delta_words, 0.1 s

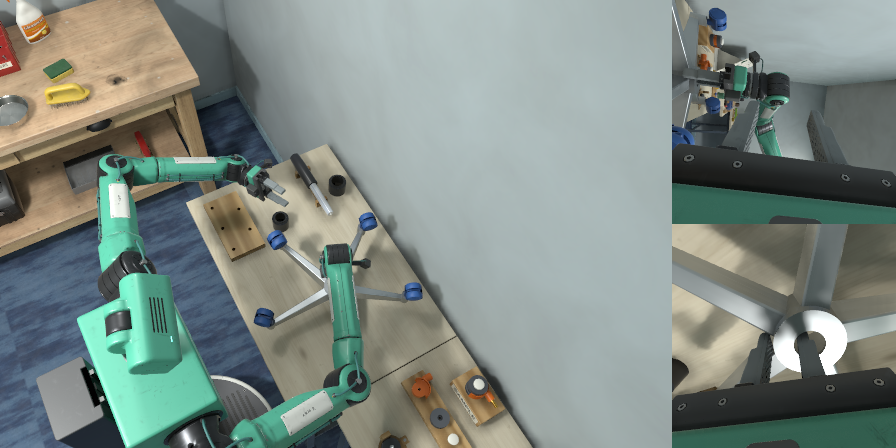R 54 1675 761, -3 99 10, 22 11 -97, 26. L -110 1504 961, 78 -15 -60, -12 -99 9, 52. Base. Camera 1781, 3 87 50, 100 -4 0

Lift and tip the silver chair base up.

R left 2 up 51 near 10 tipaway 7 ccw 2 tipleft 2 close 17 L right 0 B500500500
